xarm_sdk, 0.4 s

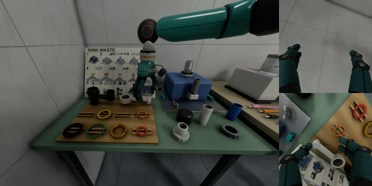R 495 -235 72, 0 -1 -100, -30 95 -1, 69, tips 0 -44 146, 12 43 147, -12 42 147. L 357 34 901, 91 40 -10, 0 -22 -97, 126, tips 0 75 145, 12 -74 147, -12 -74 147. Base. Head -27 29. Camera 186 -42 278, 78 -40 -48, -46 -89 0
right.set_servo_cartesian([494.9, -235.3, 72.2, -179.6, -0.3, -162.5])
right.set_gripper_position(468)
right.move_thumb(0.0, -43.9, 145.7)
right.move_index(11.5, 42.8, 146.6)
right.move_middle(-11.5, 42.4, 146.9)
left.set_servo_cartesian([356.9, 34.1, 901.3, -95.6, -11.8, -65.3])
left.set_gripper_position(850)
left.move_thumb(0.0, 75.1, 145.4)
left.move_index(11.5, -74.1, 146.5)
left.move_middle(-11.5, -74.1, 146.5)
base.move(0.0, 0.0, 0.0)
head.move(-27.2, 28.6)

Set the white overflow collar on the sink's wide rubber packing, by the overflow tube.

right.set_servo_cartesian([549.3, -187.7, 76.5, -179.7, -0.5, -131.7])
right.set_gripper_position(472)
right.move_thumb(0.0, -44.2, 145.8)
right.move_index(11.5, 42.9, 146.6)
right.move_middle(-11.5, 42.5, 146.9)
left.set_servo_cartesian([356.9, 34.1, 901.4, -95.6, -11.8, -65.3])
base.move(-0.1, 0.0, 0.0)
